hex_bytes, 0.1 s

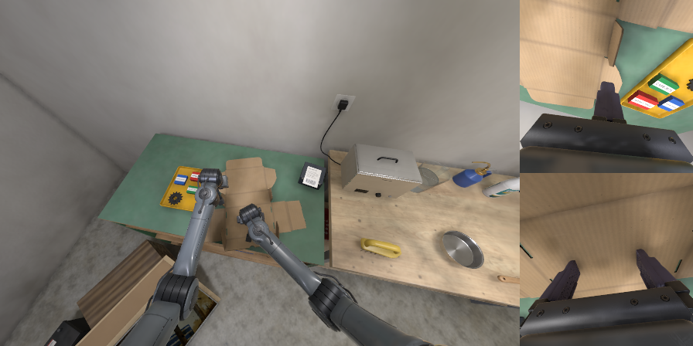R -44 858 252, -3 98 21, -99 0 -14, 94. L -192 760 386, -5 95 31, -99 0 -14, 0. Base. Camera 875, 0 85 52, 100 0 0

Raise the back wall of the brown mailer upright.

800800800800800800000800800800800800800FFF800800800
